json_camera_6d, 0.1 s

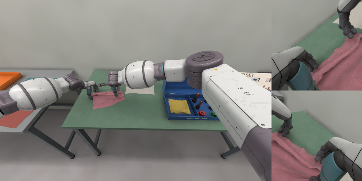R -161 16 849, 0 73 69, -11 -68 72, 49, tips 21 26 154, 30 94 154, 6 97 155. L -357 30 870, -1 72 70, -14 69 -71, 70, tips 21 -13 153, 30 -104 155, 6 -103 154. Base. Head 0 44. Camera 645, 0 -72 -69
{"right": {"position": [-0.161, 0.016, 0.849], "rotation": [-0.993, 0.079, -0.082, -0.114, -0.682, 0.722], "gripper": 0.049, "thumb": [0.021, 0.026, 0.154], "index": [0.030, 0.094, 0.154], "middle": [0.006, 0.097, 0.155]}, "left": {"position": [-0.357, 0.030, 0.870], "rotation": [0.991, 0.102, -0.092, -0.137, 0.690, -0.711], "gripper": 0.070, "thumb": [0.021, -0.013, 0.153], "index": [0.030, -0.104, 0.155], "middle": [0.006, -0.103, 0.154]}, "base": [0.000, 0.000, 0.000], "head": [0.000, 0.767]}

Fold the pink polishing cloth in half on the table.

{"right": {"position": [-0.157, 0.005, 0.835], "rotation": [-0.993, 0.079, -0.082, -0.114, -0.682, 0.722], "gripper": 0.063, "thumb": [0.021, 0.015, 0.154], "index": [0.030, 0.101, 0.155], "middle": [0.006, 0.101, 0.155]}, "left": {"position": [-0.356, 0.032, 0.872], "rotation": [0.990, 0.101, -0.093, -0.137, 0.689, -0.711], "gripper": 0.070, "thumb": [0.022, -0.013, 0.153], "index": [0.030, -0.103, 0.155], "middle": [0.005, -0.104, 0.155]}, "base": [0.000, 0.000, 0.000], "head": [-0.001, 0.767]}
